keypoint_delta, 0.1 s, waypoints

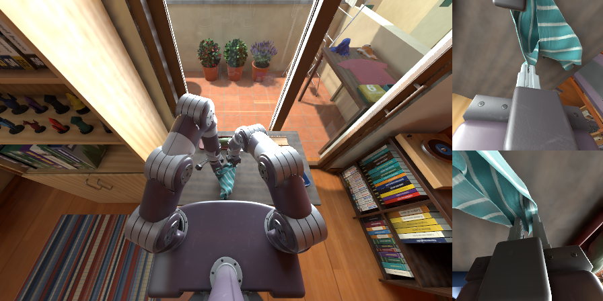R 46 881 458, 0 100 0, -44 0 90, 20. L -60 785 371, 0 100 0, 41 0 -91, 2. Base. Head 0 57. Camera 895, 0 84 54, 100 0 0

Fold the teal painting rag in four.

R501504499497499504501499496 L500500500503500497498500505 B500499500 E499500
